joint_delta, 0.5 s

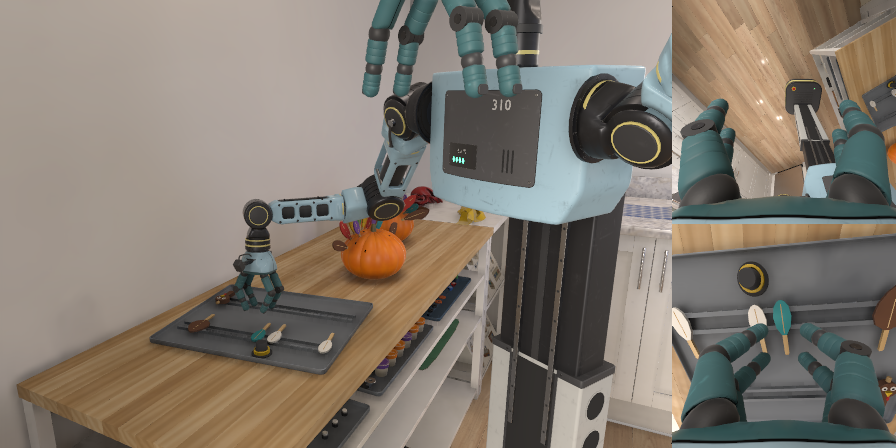R joints -21 36 26 95 46 -87 37, 317 -501 89, 7 8 -99, 57 -82 -3, 32, tips 19 -24 131, 19 24 131, -19 24 131, -19 -24 131. L joints 151 39 -126 85 -48 102 -54, 450 238 594, 0 0 -100, 0 -100 0, 112, tips 19 66 131, 19 -66 131, -19 -66 131, -19 66 131. Torso joints 897. Base. Camera 762 583 587, -51 -82 -25, -85 53 -1

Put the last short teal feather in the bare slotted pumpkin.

R582509387458424500533499i500499500m500499500r500499500 L501501500502500500501500 B500500500
